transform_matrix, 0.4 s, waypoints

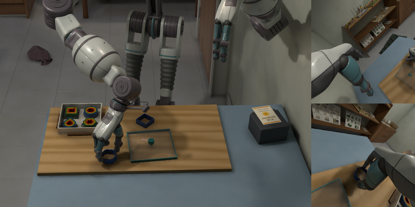R 823 77 830, 1 0 -100, 86 -51 0, 35, tips 22 20 153, 22 95 155, 9 54 84. L 714 441 1279, 0 0 -100, -100 0 0, 119, tips 21 13 152, 30 -130 154, 6 -130 154. Base. Camera 2160 613 2077, -79 -21 -58, -27 96 1
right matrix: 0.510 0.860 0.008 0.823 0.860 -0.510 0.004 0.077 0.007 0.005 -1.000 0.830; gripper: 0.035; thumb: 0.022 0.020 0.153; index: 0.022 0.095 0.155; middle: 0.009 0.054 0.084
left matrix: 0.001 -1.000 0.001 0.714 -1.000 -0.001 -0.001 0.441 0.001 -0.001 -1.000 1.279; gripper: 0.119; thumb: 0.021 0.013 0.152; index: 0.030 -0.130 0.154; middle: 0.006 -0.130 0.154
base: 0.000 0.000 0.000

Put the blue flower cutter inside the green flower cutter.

right matrix: 0.498 0.867 0.011 0.807 0.867 -0.498 0.006 0.064 0.010 0.006 -1.000 0.873; gripper: 0.020; thumb: 0.022 0.026 0.153; index: 0.023 0.089 0.154; middle: 0.009 0.055 0.081
